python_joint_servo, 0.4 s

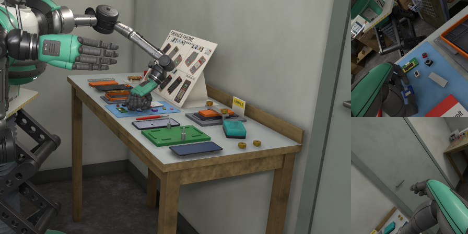R joints 21 18 55 139 -105 91 -120, 394 -346 1167, 54 82 -20, 84 -54 9, 96, tips 15 -12 123, 21 106 124, 4 106 125, -13 107 122, -28 104 102. L joints 104 54 -120 86 128 -86 -127, 420 273 819, 0 0 -100, 86 52 0, 12, tips 17 -28 107, 18 -66 107, 6 -44 75, -10 -40 66, -21 -39 59. Torso joints 227. Camera 645 -1410 1354, -4 95 -31, 100 7 7
right.servo_j([0.364, 0.312, 0.967, 2.417, -1.829, 1.595, -2.102])
right.gripper.move(0.096)
right.move_thumb(0.015, -0.012, 0.123)
right.move_index(0.021, 0.106, 0.124)
right.move_middle(0.004, 0.106, 0.125)
right.move_ring(-0.013, 0.107, 0.122)
right.move_little(-0.028, 0.104, 0.102)
left.servo_j([1.821, 0.937, -2.096, 1.507, 2.232, -1.496, -2.216])
left.gripper.move(0.012)
left.move_thumb(0.017, -0.028, 0.107)
left.move_index(0.018, -0.066, 0.107)
left.move_middle(0.006, -0.044, 0.075)
left.move_ring(-0.010, -0.040, 0.066)
left.move_little(-0.021, -0.039, 0.059)
torso.move(0.227)

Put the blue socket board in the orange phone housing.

right.servo_j([0.364, 0.312, 0.965, 2.418, -1.830, 1.595, -2.101])
left.servo_j([1.820, 0.937, -2.093, 1.505, 2.230, -1.500, -2.216])
left.gripper.move(0.008)
left.move_thumb(0.017, -0.032, 0.106)
left.move_index(0.017, -0.063, 0.108)
left.move_middle(0.006, -0.043, 0.075)
